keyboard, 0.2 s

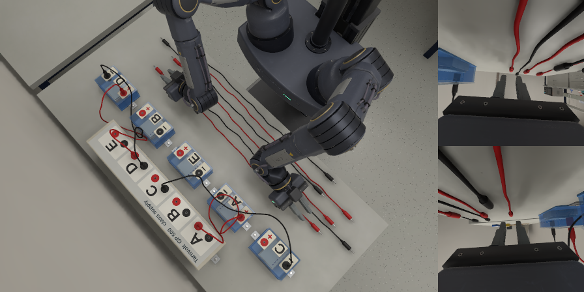R -178 1085 588, -59 50 63, -73 0 -69, 21. L 266 1089 114, 59 50 -63, 73 0 69, 21. Base. Camera 1131, 0 96 29, 100 0 0

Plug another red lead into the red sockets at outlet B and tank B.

R> a7 f4 w7 L> d7 f3 s8
